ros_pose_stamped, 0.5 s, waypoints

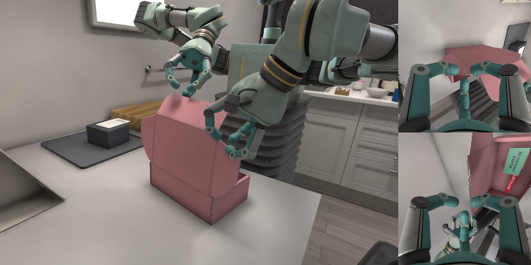R 544 1 279, 66 16 -74, -64 64 -43, 24, tips 0 -20 133, 17 10 133, -18 10 133. L 615 172 211, 1 -51 -86, 45 -76 46, 24, tips 0 20 133, 18 -10 133, -17 -10 133. Base. Camera 978 379 381, -76 -56 -34, -61 79 5
right_pose: {position: {x: 0.5437, y: 0.0015, z: 0.2795}, orientation: {x: -0.419, y: 0.832, z: -0.081, w: 0.354}}
right_gripper: {position: 0.0244}
right_thumb: {thumb_x: 0.0000, thumb_y: -0.0205, thumb_z: 0.1328}
right_index: {index_x: 0.0171, index_y: 0.0099, index_z: 0.1325}
right_middle: {middle_x: -0.0175, middle_y: 0.0102, middle_z: 0.1327}
left_pose: {position: {x: 0.6148, y: 0.1722, z: 0.2113}, orientation: {x: 0.938, y: 0.225, z: -0.057, w: 0.259}}
left_gripper: {position: 0.0243}
left_thumb: {thumb_x: 0.0000, thumb_y: 0.0200, thumb_z: 0.1328}
left_index: {index_x: 0.0175, index_y: -0.0101, index_z: 0.1327}
left_middle: {middle_x: -0.0175, middle_y: -0.0102, middle_z: 0.1327}
base: {forward: 0.0000, left: 0.0000, turn_left: 0.000}

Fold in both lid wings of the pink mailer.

right_pose: {position: {x: 0.5548, y: -0.0618, z: 0.2702}, orientation: {x: -0.728, y: 0.600, z: -0.026, w: 0.330}}
right_gripper: {position: 0.0246}
right_thumb: {thumb_x: 0.0000, thumb_y: -0.0204, thumb_z: 0.1328}
right_index: {index_x: 0.0170, index_y: 0.0098, index_z: 0.1324}
right_middle: {middle_x: -0.0174, middle_y: 0.0100, middle_z: 0.1327}
left_pose: {position: {x: 0.6148, y: 0.1728, z: 0.2111}, orientation: {x: 0.937, y: 0.225, z: -0.057, w: 0.260}}
left_gripper: {position: 0.0246}
left_thumb: {thumb_x: 0.0000, thumb_y: 0.0194, thumb_z: 0.1324}
left_index: {index_x: 0.0177, index_y: -0.0103, index_z: 0.1329}
left_middle: {middle_x: -0.0176, middle_y: -0.0104, middle_z: 0.1328}
base: {forward: 0.0000, left: -0.0001, turn_left: 0.000}
